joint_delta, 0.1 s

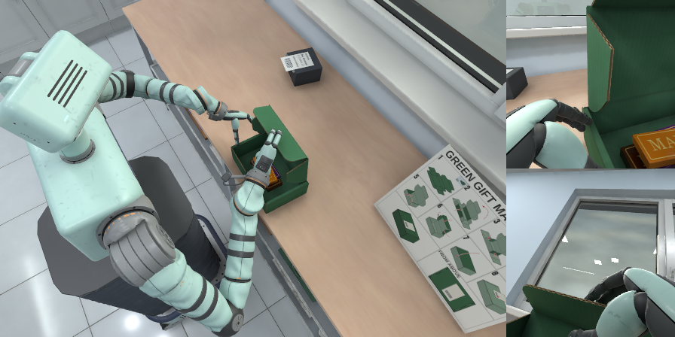R joints 13 35 -28 129 -21 -23 87, 462 -78 238, 64 67 -38, 53 -4 84, 31, tips 12 19 104, 17 63 104, 3 63 105. L joints 32 42 -43 116 47 -57 93, 461 52 85, -3 -67 -74, -100 1 2, 80, tips 17 6 105, 18 -85 105, 3 -87 106. Torso joints 248. Base. Camera 165 -501 1021, 23 41 -88, 84 -54 -4

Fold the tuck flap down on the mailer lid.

R545553480542633379528528t501485500i500514500m500512500 L502496495493501502495501t496501500i500497499m500499499 B500500500
